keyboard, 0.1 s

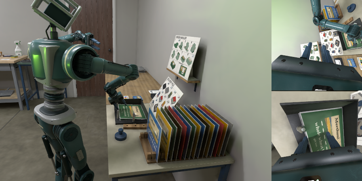R -94 599 1252, 45 86 25, 86 -49 13, 62. L -271 129 1280, 80 30 -51, -14 93 33, 33. Base. Camera 651, 1 34 94, 100 -4 0

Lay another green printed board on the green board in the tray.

R> a3 s1
